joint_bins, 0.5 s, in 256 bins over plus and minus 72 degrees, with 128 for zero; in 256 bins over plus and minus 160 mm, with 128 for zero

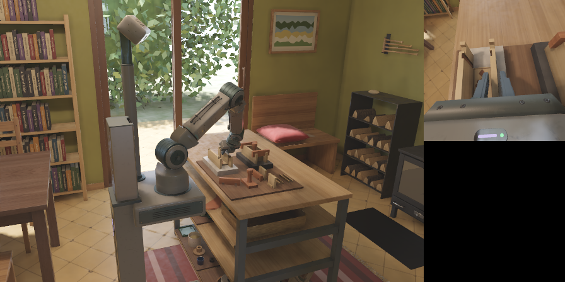R joints -11 51 29 102 -121 -19 -118, 477 436 102, 0 69 -72, 100 1 1, 22. Torso joints 570. Base. Camera -320 -1431 863, 34 88 -32, 94 -35 1

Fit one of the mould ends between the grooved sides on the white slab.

131 119 116 126 114 112 140 87 128 128 128 128
